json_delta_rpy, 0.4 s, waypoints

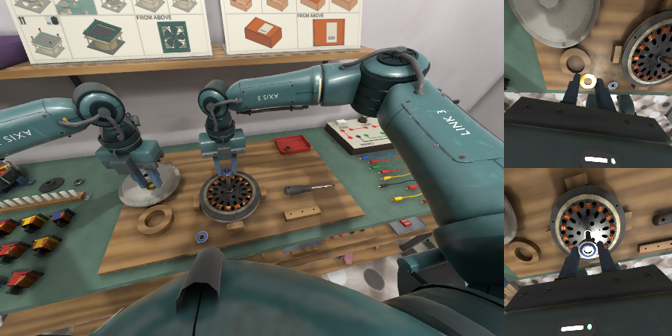R 467 -21 166, -1 0 -100, 0 -100 0, 33. L 447 179 182, 0 0 -100, -20 -98 0, 28. Base. Camera 109 -18 517, 70 -16 -70, -22 -98 0

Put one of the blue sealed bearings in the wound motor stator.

{"right": {"position": {"x": -0.1, "y": 0.2, "z": -54.6}, "rotation": {"roll": 0.0, "pitch": -0.1, "yaw": 0.0}, "grip": 0.21}, "left": {"position": {"x": 0.0, "y": -0.1, "z": 0.1}, "grip": 0.18}}
